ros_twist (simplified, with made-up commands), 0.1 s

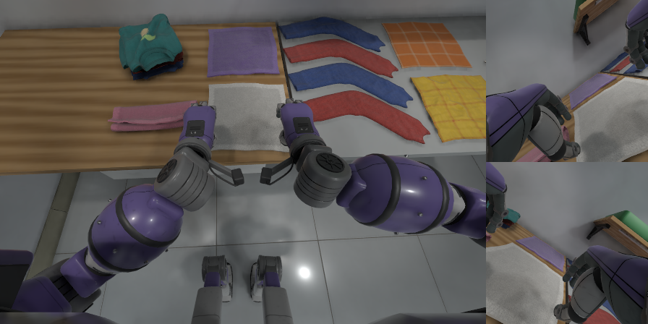R 440 -98 847, 47 2 -88, 88 3 47, 40, tips 15 20 124, 21 75 125, 4 75 126, -13 75 122. L 432 80 847, 46 2 -89, -89 -2 -46, 40, tips 15 -20 125, 21 -74 125, 4 -74 125, -13 -75 122. Base. Head 0 66. Camera 154 0 1263, 41 0 -91, 0 -100 0

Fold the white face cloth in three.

right_twist: {linear: {x: -0.013, y: 0.004, z: -0.035}, angular: {x: 0.00, y: 0.24, z: -0.03}}
right_gripper: {position: 0.040}
right_thumb: {thumb_x: 0.000, thumb_y: 0.000, thumb_z: 0.000}
right_index: {index_x: 0.000, index_y: 0.000, index_z: 0.000}
right_middle: {middle_x: 0.000, middle_y: 0.000, middle_z: 0.000}
right_ring: {ring_x: 0.000, ring_y: 0.000, ring_z: 0.000}
left_twist: {linear: {x: 0.001, y: 0.000, z: -0.039}, angular: {x: 0.00, y: 0.25, z: -0.04}}
left_gripper: {position: 0.040}
left_thumb: {thumb_x: 0.000, thumb_y: 0.000, thumb_z: 0.000}
left_index: {index_x: 0.000, index_y: 0.000, index_z: 0.000}
left_middle: {middle_x: 0.000, middle_y: 0.000, middle_z: 0.000}
left_ring: {ring_x: 0.000, ring_y: 0.000, ring_z: 0.000}
cmd_vel: {linear: {x: 0.000, y: 0.000}, angular: {z: 0.00}}
head: {pan: 0.00, tilt: 0.00}
